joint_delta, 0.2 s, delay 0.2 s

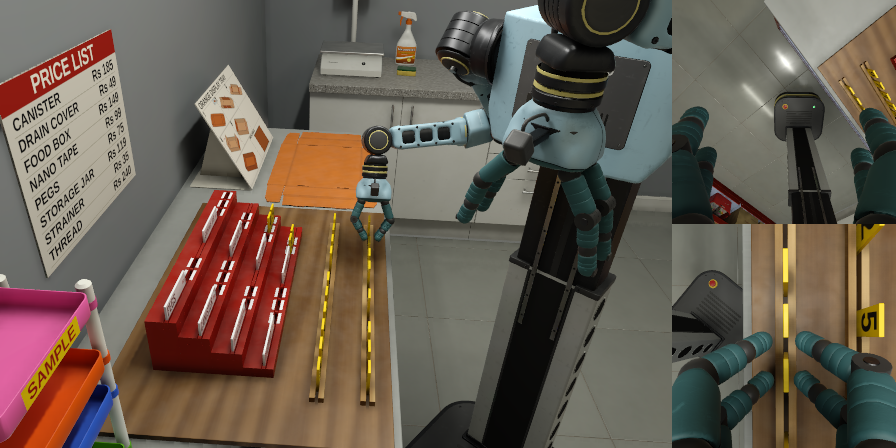R joints -50 -9 45 127 51 -81 5, 155 -364 93, 30 25 -92, 65 -76 0, 17, tips 19 -16 131, 19 17 131, -19 16 131, -19 -17 131. L joints 118 24 -104 70 -66 97 -46, 538 134 491, 0 0 -100, 0 -100 0, 112, tips 19 66 131, 19 -66 131, -19 -66 131, -19 66 131. Torso joints 906. Base. Camera 1027 304 774, -64 -57 -51, -68 73 4

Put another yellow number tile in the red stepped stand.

R514504487461488523486486t500508500i500492500m500492500r500506500 B500500500
